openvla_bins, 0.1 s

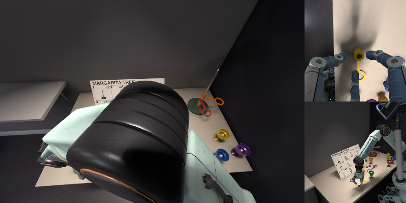R -276 304 520, 0 62 79, 33 -74 58, 47, tips 0 -27 147, 30 17 146, -29 17 147. Base. Camera 666, 0 -62 -79

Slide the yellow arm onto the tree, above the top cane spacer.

128 133 134 127 127 128 84 128 128 128 128 128 128 128 128 128 128 128 128
